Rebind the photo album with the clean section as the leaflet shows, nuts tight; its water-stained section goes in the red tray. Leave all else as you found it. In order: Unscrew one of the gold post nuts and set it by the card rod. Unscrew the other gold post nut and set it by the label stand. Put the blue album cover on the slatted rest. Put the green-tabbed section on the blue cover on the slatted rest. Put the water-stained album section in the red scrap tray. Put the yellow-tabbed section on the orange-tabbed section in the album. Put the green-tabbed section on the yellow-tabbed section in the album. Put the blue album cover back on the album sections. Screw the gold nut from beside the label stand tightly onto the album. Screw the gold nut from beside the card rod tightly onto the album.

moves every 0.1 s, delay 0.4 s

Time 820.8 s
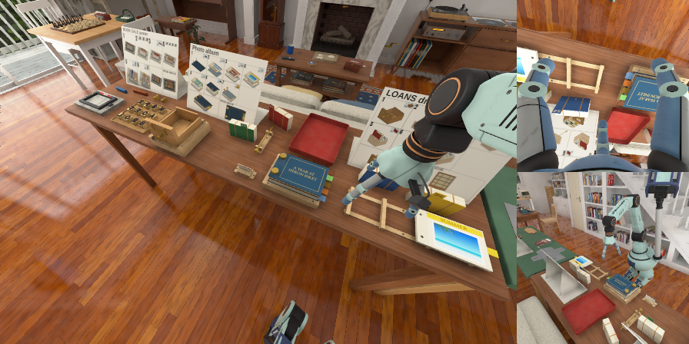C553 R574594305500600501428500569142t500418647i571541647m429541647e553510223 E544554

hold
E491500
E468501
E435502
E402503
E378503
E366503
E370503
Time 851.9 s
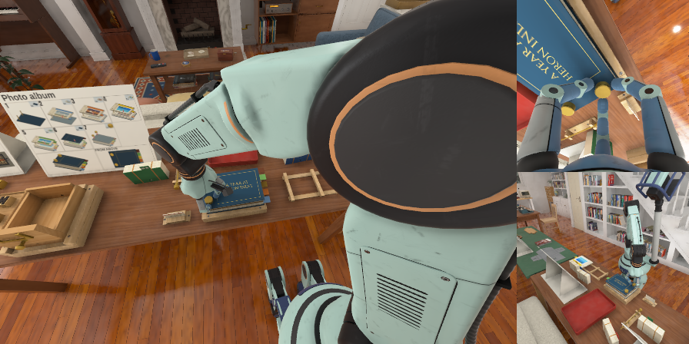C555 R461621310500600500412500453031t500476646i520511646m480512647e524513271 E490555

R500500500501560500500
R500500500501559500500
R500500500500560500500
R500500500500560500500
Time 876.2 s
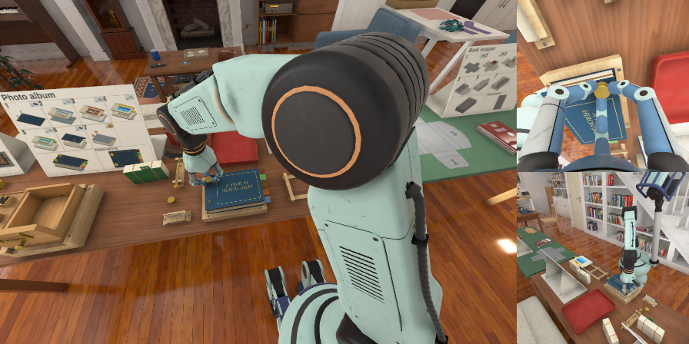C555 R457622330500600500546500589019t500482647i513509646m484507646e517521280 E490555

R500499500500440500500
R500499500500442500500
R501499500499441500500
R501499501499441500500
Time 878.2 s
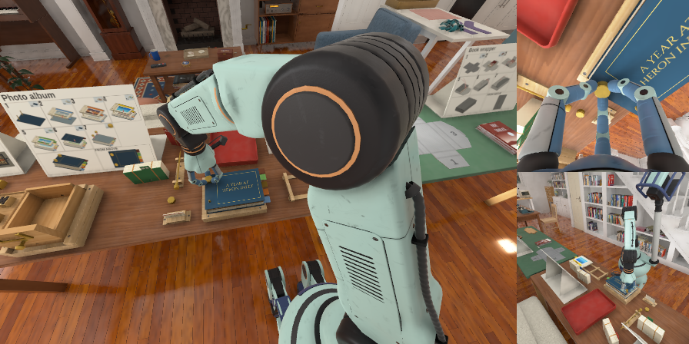C555 R457622330500600500527500404019t500482647i515508646m486508646e517521280 E490555

R499499501
hold
Rt500514493i487489492m513491492
R500499500t500515492i485488490m515490491
Rt500508497i492494496m508495496
Rt500500501i500500501m500500501
Rt500498500i502501500m498501500
Rt500496500i504502500m497502500
Rt500495499i505502499m495503499
Ri504502499
R500500500m497502500
Ri501501500
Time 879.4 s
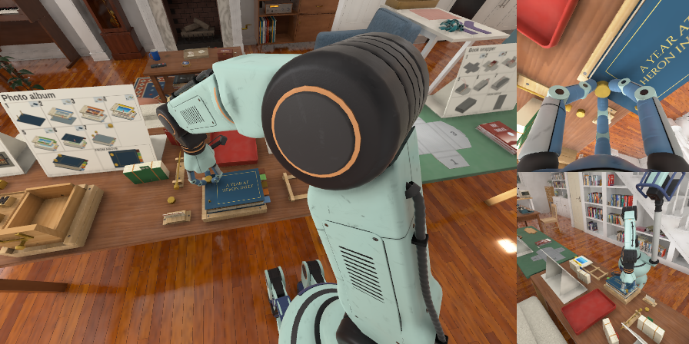C555 R457622330500600500526500404022t500480648i517510647m484509647e517521280 E490555

R500500500500513500500
R500500500500537500500
R500500500500553500500
R500500500500559499500t500501500
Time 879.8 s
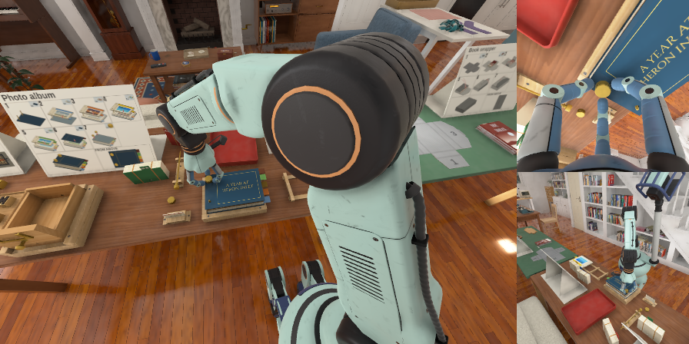C555 R457622330500600500526500404032t500476647i521512646m480511646e517521280 E490555

R500500500500559499500
R500500500501559500500
R500500500501560500500
R500500500500560500500
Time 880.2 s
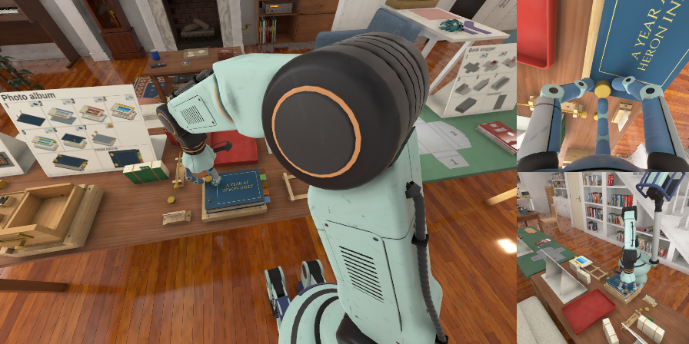C555 R457622330500600500480500402033t500475647i521512646m480512646e517521280 E490555

R500500500500560500500
R500500500500558499500
R500500500500559500500
R500500500500560500500
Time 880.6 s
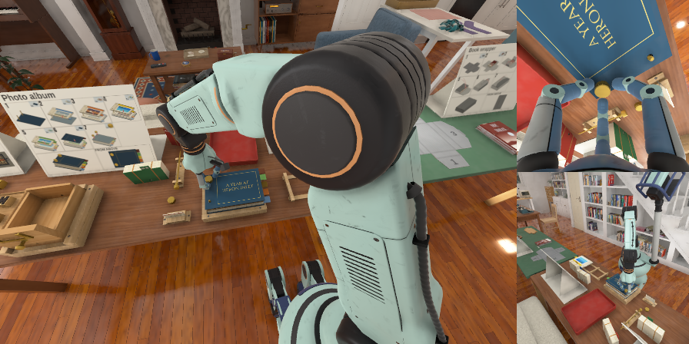C555 R457621330500600500411500454032t500476647i521512646m480512646e517521280 E490555

R500500500500559500500
R500500500501560500500
R500500500501559499500
R500500500500558500500
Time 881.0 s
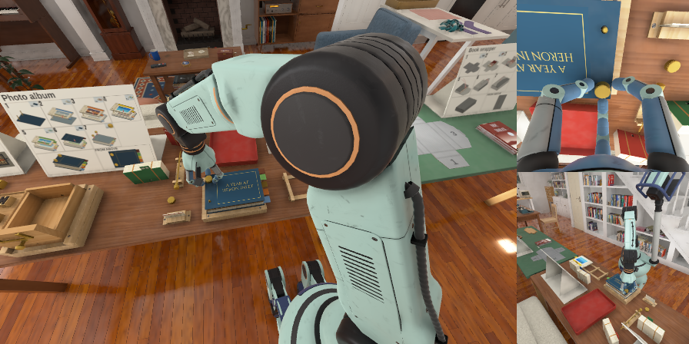C555 R457622330500600500409500541032t500476647i521512646m480512646e517521280 E490555

R500500500500560500500
R500500500500560500500
R500500500501559500500
R500500500501559500500
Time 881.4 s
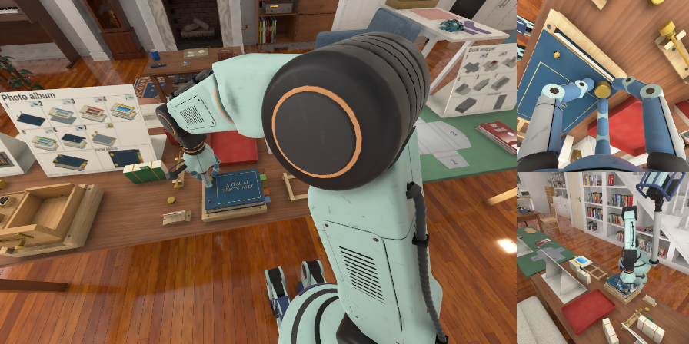C555 R457621330500600500474500597032t500476647i521512646m480512646e517521280 E490555

R500500500500559500500
R500500500500560500500
R500500500500560499500
R500500500500560499500
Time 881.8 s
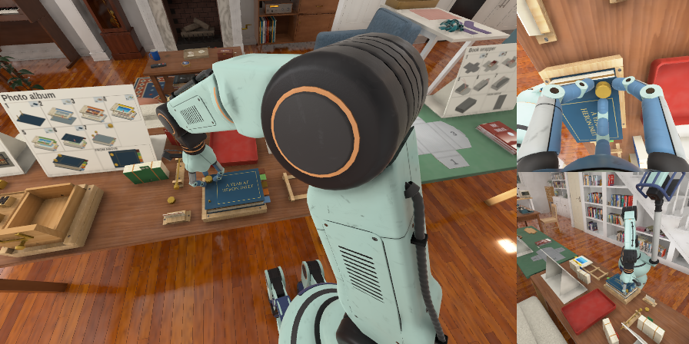C555 R457622330500600500559500581032t500476647i521512646m480512646e517521280 E490555

R500500500501546500500t500505500i496498500m504498500
R500500500501522500500
R500500500500506500500t500505500i496498500m504498500
Rt500505500i496498500m504498500
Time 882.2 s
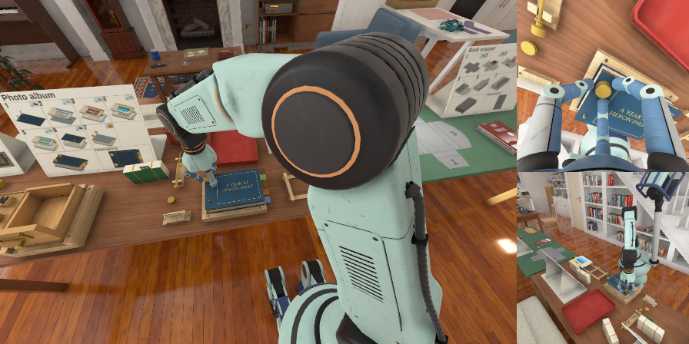C555 R457621330500600500600500504032t500476647i521512646m480512646e517521280 E490555

Rt500500499i496498500m504498500
Rt500501499i499499499m501499499
Rt500505498i494496497m506496497
Rt500510496i489494494m511494494
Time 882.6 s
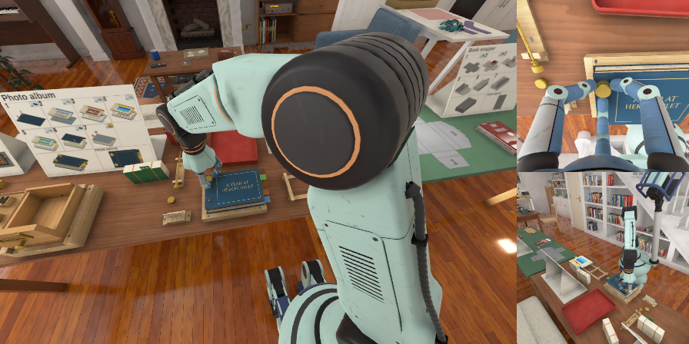C555 R457621330500600500593500463024t500481647i518510646m483510646e517521280 E490555

Rt500512495i487492493m513492493
hold
R500500500500487500500
R500500500500463500500m513493493
R500499500500447500500m513494493
R500499500500442500500
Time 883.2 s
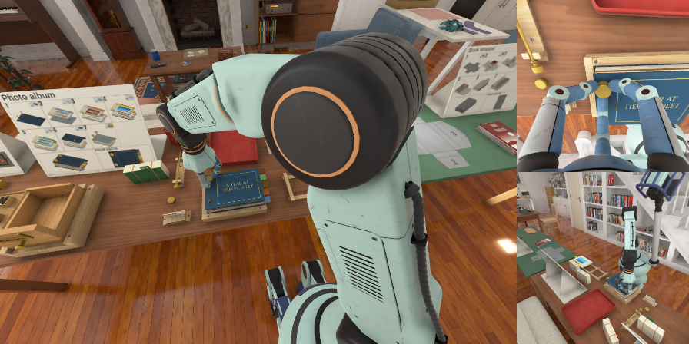C555 R457622330500600500593500463020t500483646i516509646m484509646e517521280 E490555

R500500500499441500500
R500500500499439500500
R500499500500441501500
R500499500500441501500
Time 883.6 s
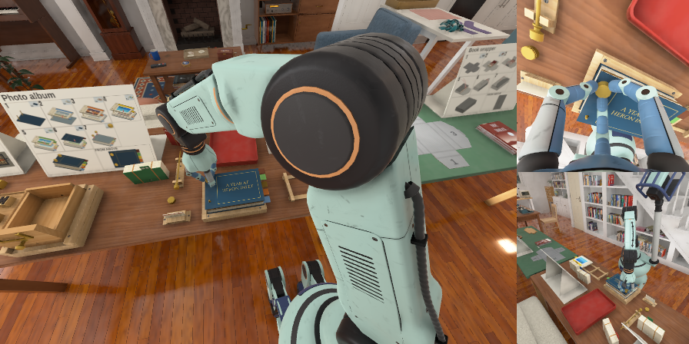C555 R457622330500600500598500519020t500483646i516509646m484508646e517521280 E490555

R500500500499441500500
R500500500499440500500
R500499500500440500500
R500499500500440500500
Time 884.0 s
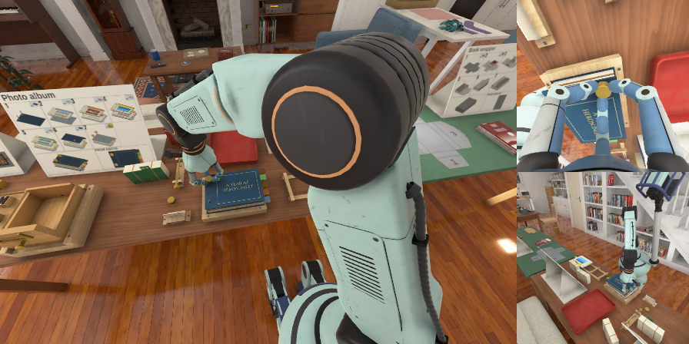C555 R457622330500600500546500589020t500483646i515510646m484509646e517521280 E490555

R499500500499440500500
R499500500499440500500
R499499500500441500500i490492494m514494493
R499499500500442501500
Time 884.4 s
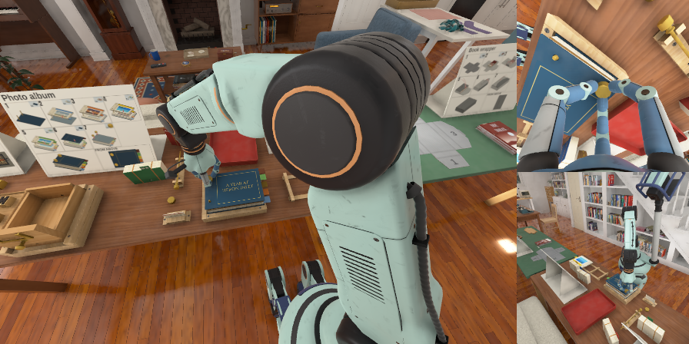C555 R457621330500600501460500592020t500483646i515510646m484509646e517521280 E490555

R499500500499441501500
R500500500499441500500
R500500500500440500500
R500500500500440500500
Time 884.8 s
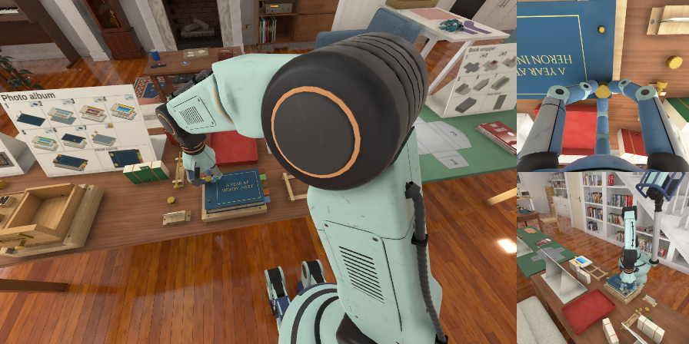C555 R457621330500600500403500525020t500483646i515509646m484508646e517521280 E490555

R500499500500441500500
R500500500500440500500
R500500499500441500500
R500499499499440500500
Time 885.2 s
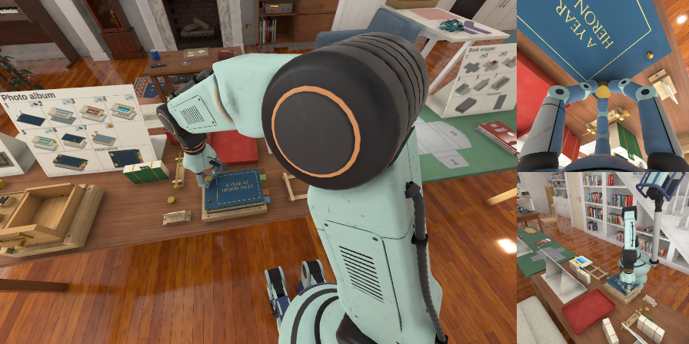C555 R457622330500600500419500441019t500483646i515509646m484509646e517521280 E490555

R500500500499453500500
R500500500500478500500
Rt500508496i492493495m512495494
Rt500507497i494494497m510496496
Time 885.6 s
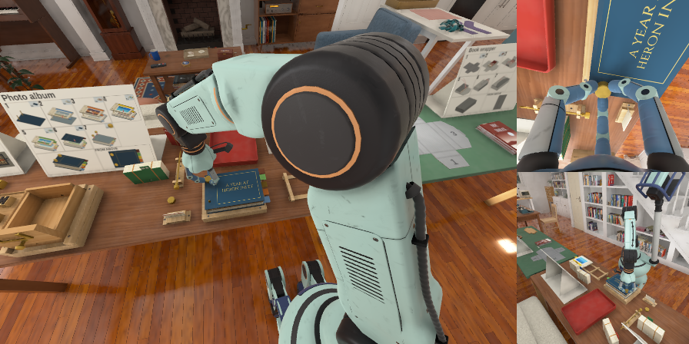C555 R457621330500600500496500400020t500483646i515509646m484509646e517521280 E490555

hold
Rt500504498i496497498m505498498
Rt500501500i499500500m500499500
Rt500498500i501501500m498501500
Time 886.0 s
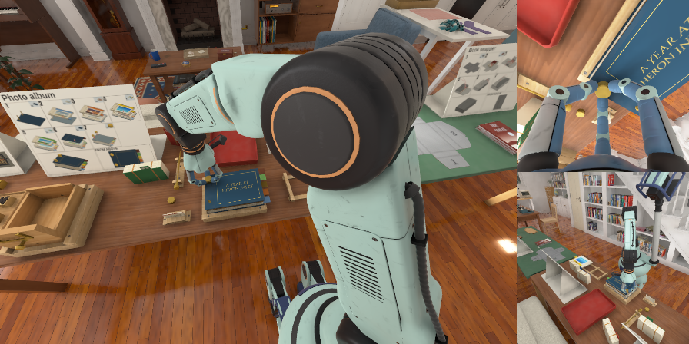C555 R457621330500600500527500404020t500483646i516509646m484509646e517521280 E490555

Rt500496500i503502500m497502500
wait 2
Rt500498500m499501500
Rt500498500i501500500m499501500
R500500500500513500500m499501500
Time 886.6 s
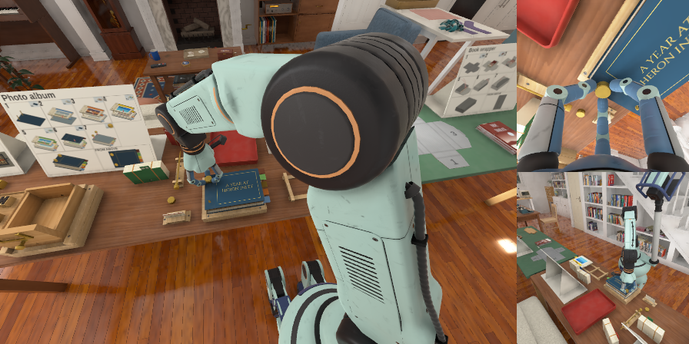C555 R457621330500600500526500404026t500480646i518511646m482510646e517521280 E490555

R500500500500537500500i501500500
R500500500500554500500m499500500
R500500500500560500500
R500500500501559500500
R500500500501559499500
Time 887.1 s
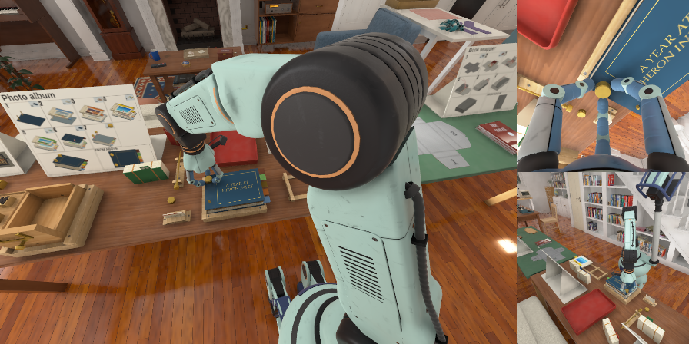C555 R457621330500600500519500402030t500477646i520511646m480512646e517521280 E490555

R500500500500559500500
R500500500500559500500
R500500500500559500500
R500500500500559500500
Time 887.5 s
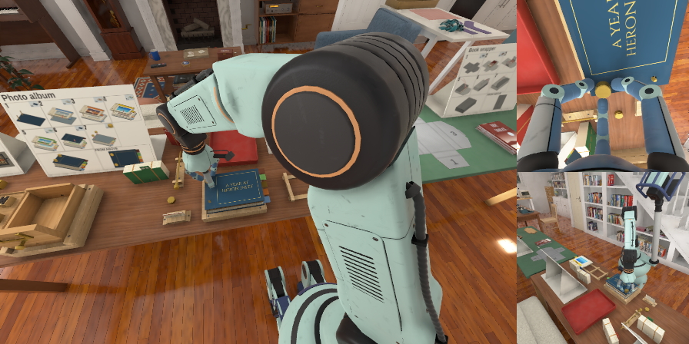C555 R457621330500600500439500421031t500476646i520511646m480512646e517521280 E490555

R500500500500559500500
R500500500500560499500
R500500500500558499500
R500500500501560500500
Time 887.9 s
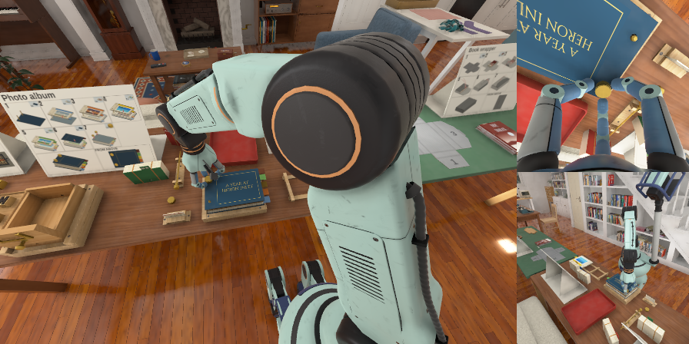C555 R457621330500600500400500498031t500476646i520511646m479512646e517521280 E490555

R500500500501560500500
R500500500500559500500
R500500500500560500500
R500500500501559500500
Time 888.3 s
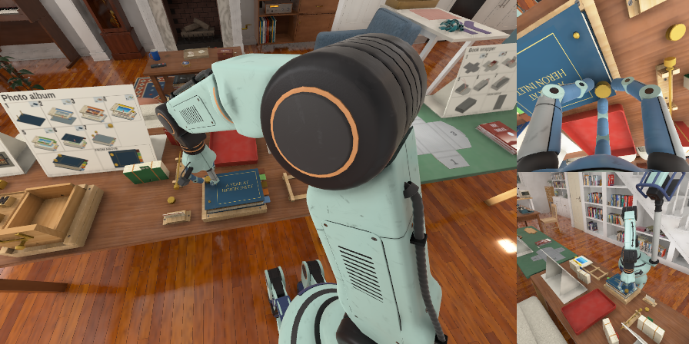C555 R457621330501600500435501576031t500476646i520511646m479512646e517521280 E490555

R500500500501560500500
R500500500500559500500
R500500500500560500500
R500500500500559499500
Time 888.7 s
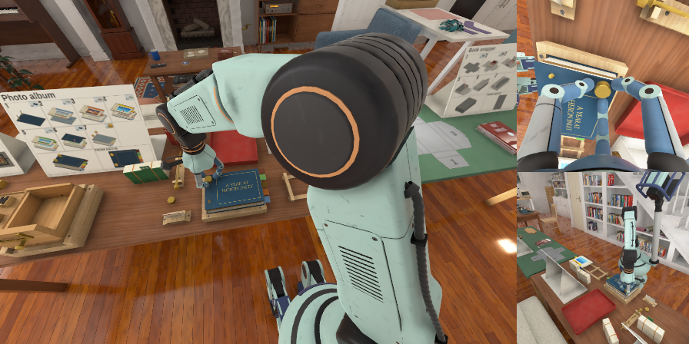C555 R457621330500600500519500598031t500476646i520511646m479512646e517521280 E490555

R500500500501558499500
R500500500501559500500
R500499500501547500500t500504500i496498500m504498500
R500500500500523500500
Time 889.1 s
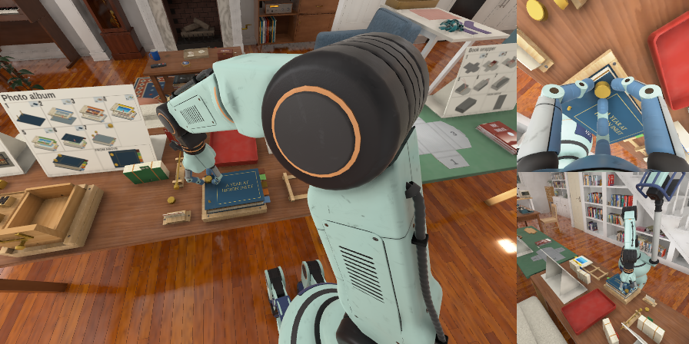C555 R457621330500600500589500546031t500476646i520511646m479512646e517521280 E490555

Rt500504500
R500500500t500504500i496498500m504498500
Rt500504500i496498500m500500501
Rt500501500i499500500m501499500
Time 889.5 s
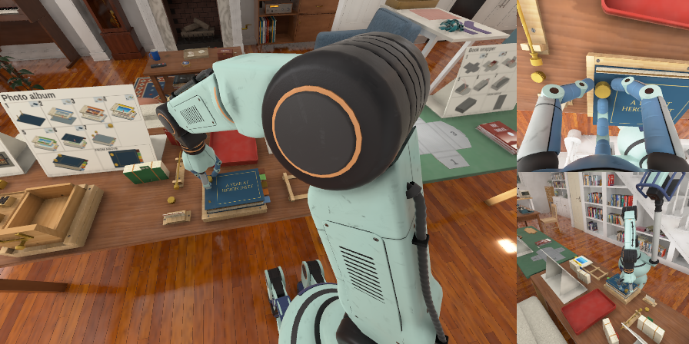C555 R457621330500600500595500468030t500477646i520511646m480511646e517521280 E490555

Rt500504498i494497497m507496497
Rt500507496i491494494m511494494
R500500500500486500500
R500500500500463500500
R500500500500447500500i492495496
R500499500499441500500t500507497i491495496m511495495
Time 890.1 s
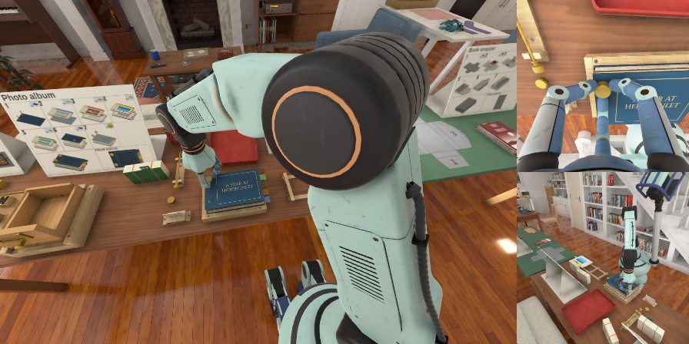C555 R457621330500600500593500463022t500481647i516510647m483510647e517521280 E490555

R500499500499441500500t500509496i490494495m512494494
R500500500500439501500i489493494m513494493
R500500500500440501500t500510495i489492494
R500499500500441500500
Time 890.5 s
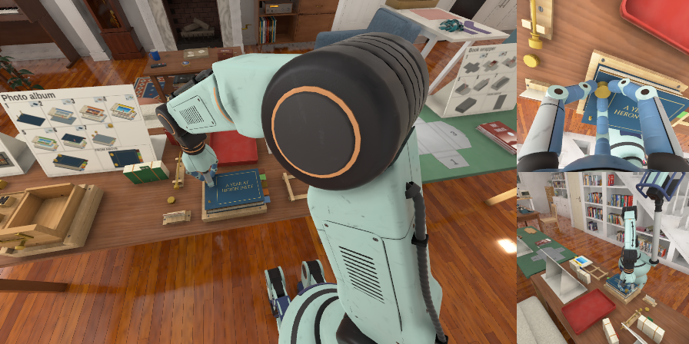C555 R457621330500600500600500510020t500482646i515509646m484509646e517521280 E490555

R500499500499440500500m513495494
R500499500499440500500
R500499501500441500500
R500499500500441500500
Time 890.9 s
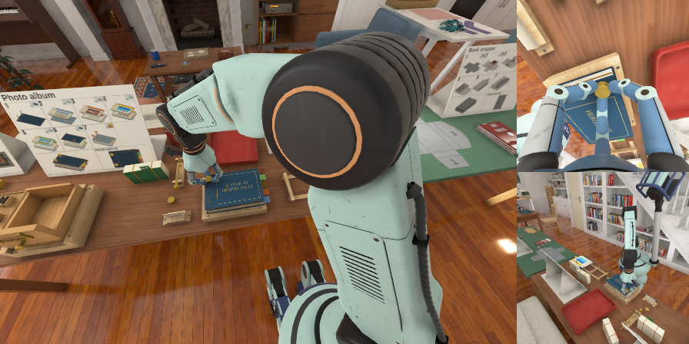C555 R457621330500600500555500583020t500482646i515509646m484508646e517521280 E490555

R500500500499440500500
R500500500499440500500
R500499500500441500500
R500499500500440501500
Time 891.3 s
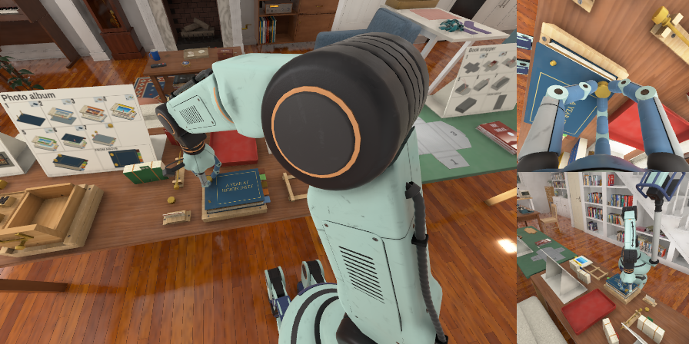C555 R457621330500600500470500596020t500482646i515509646m484508646e517521280 E490555

R500500500499440500500
R500499500499440500500
R500499500500441500500t500509496i489491494m514496494
R500500500500440500500
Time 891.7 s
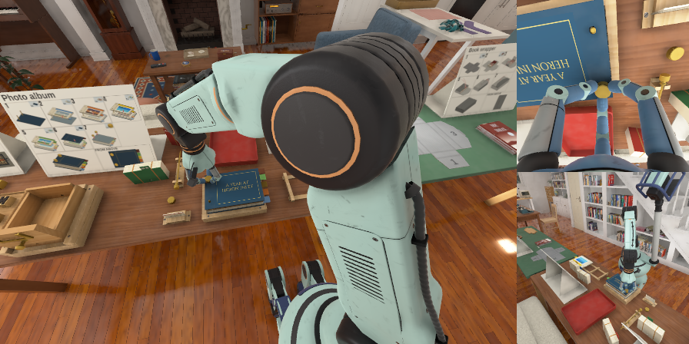C555 R457621330500600500407500537020t500482646i515509646m484508646e517521280 E490555

R500500500500440500500
R500499500499441500500
R500499500499441500500
R500500500500441500500
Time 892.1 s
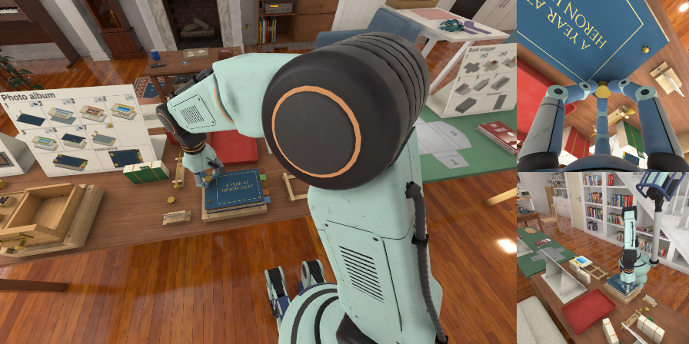C555 R457621330500600500413500451020t500482646i515509646m484508646e517521280 E490555

R500500500500453501500
R500499500500478501500
hold
hold
